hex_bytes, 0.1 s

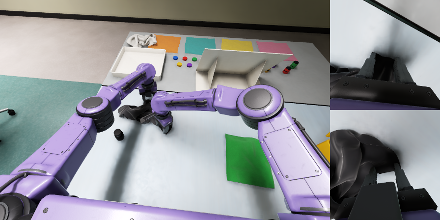R -14 666 368, 0 100 0, 62 1 -79, 46. L -92 667 552, 0 100 0, 99 0 13, 46. Base. Head 6 54. Camera 681, 0 81 58, 100 0 0

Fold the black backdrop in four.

80080080080080080082580080080080080080081A800800800800800
